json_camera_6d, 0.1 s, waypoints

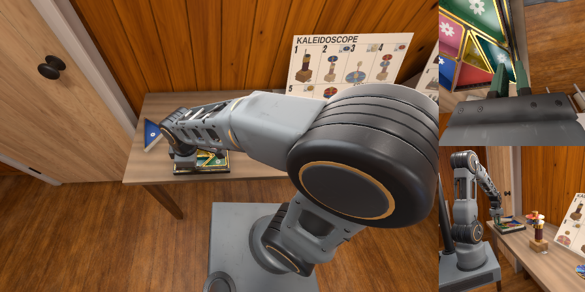R -92 57 573, 1 54 84, 2 84 -54, 15. Base. Head 1 57. Camera 568, 0 -54 -84
{"arm": {"position": [-0.092, 0.057, 0.573], "rotation": [1.000, -0.016, 0.003, 0.015, 0.840, -0.542], "gripper": 0.015}, "base": [0.000, 0.000, 0.000], "head": [0.020, 0.997]}

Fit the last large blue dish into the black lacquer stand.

{"arm": {"position": [-0.112, 0.037, 0.562], "rotation": [0.996, 0.069, -0.051, -0.086, 0.837, -0.540], "gripper": 0.015}, "base": [0.000, 0.000, 0.000], "head": [0.024, 0.990]}
